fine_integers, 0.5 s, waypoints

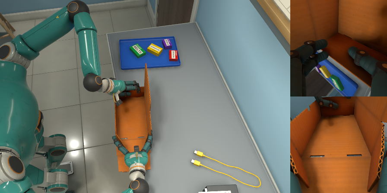R 529 -127 28, 11 96 -25, 99 -11 1, 126, tips 0 -82 142, 12 69 148, -12 69 147. L 561 76 63, 67 19 -72, -74 12 -66, 35, tips 0 26 145, 12 -27 146, -12 -25 146. Base. Camera 466 -567 991, 13 54 -83, 98 -21 1
52924,-12652,2776,-14808,-13348,-11548,12610,0,-8250,14177,1152,6920,14826,-1151,6868,14742,56071,7602,6291,-16723,17561,-4547,3469,0,2563,14537,1151,-2685,14639,-1152,-2548,14610,0,0,0

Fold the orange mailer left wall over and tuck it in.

53010,-12664,2771,-14911,-13288,-11630,11993,0,-7091,14649,1152,6351,15016,-1151,6070,14944,56036,7817,6018,-16518,17208,-4992,3698,0,2968,14527,1151,-2644,14670,-1152,-2227,14600,-7,10,4
